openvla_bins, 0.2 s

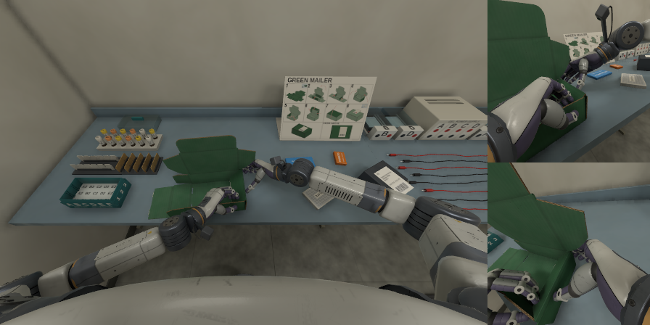R 5 66 673, -73 59 36, -24 -71 66, 90, tips 15 -5 124, 20 99 125, 5 100 125, -13 99 122, -27 96 106. L -34 145 620, 64 28 72, -15 96 -25, 19, tips 19 -31 124, 21 -66 125, 4 -65 125, -12 -63 122, -27 -64 109. Base. Head 0 52. Camera 637, 0 -62 -79

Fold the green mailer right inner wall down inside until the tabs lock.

128 128 128 128 128 128 229 128 128 128 128 128 129 128 128 128 128 128 128 128 128 128 129 130 131 124 129 128 57 127 129 128 129 127 128 128 128 128 128 128 128 128 128 128 128 128 128 128 128
